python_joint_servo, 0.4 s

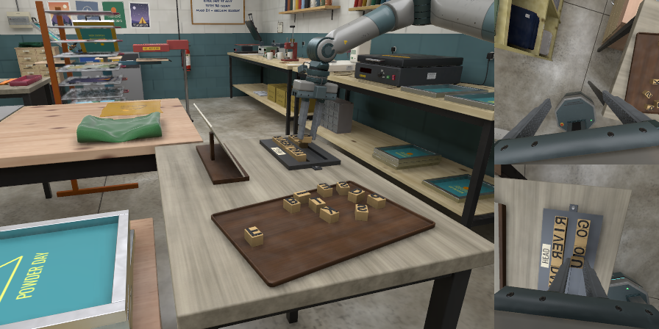R joints 59 120 -84 99 -78 60 -89, 223 -792 54, 11 -5 -99, -91 40 -12, 31. L joints 101 3 -82 85 -80 99 -97, 565 -98 219, 0 0 -100, 0 -100 0, 128. Torso joints 682. Base. Camera 1047 -86 361, -59 -72 -35, -77 64 -1
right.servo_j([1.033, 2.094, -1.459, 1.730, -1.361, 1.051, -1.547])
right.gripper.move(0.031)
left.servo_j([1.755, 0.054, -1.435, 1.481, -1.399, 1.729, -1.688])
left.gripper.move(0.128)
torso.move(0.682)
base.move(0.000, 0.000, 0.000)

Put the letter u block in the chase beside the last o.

right.servo_j([1.033, 2.079, -1.501, 1.727, -1.370, 1.008, -1.543])
right.gripper.move(0.001)
